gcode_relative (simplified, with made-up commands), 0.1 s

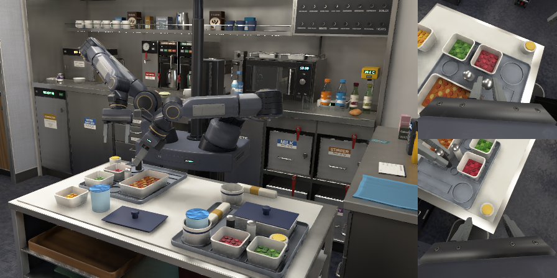R 354 -169 92, 40 18 -90, 41 -91 0, 69. L 482 9 74, 14 -53 -83, -97 -25 0, 21. Base. Camera 1530 689 491, -90 -36 -26, -38 93 2

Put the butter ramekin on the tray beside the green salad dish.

T1 G91 G1 X7.3 Y3.3 Z-13.4
T2 G91 G1 X0.7 Y0.4 Z-7.1 A0.0 B0.0 C0.0 S16.5
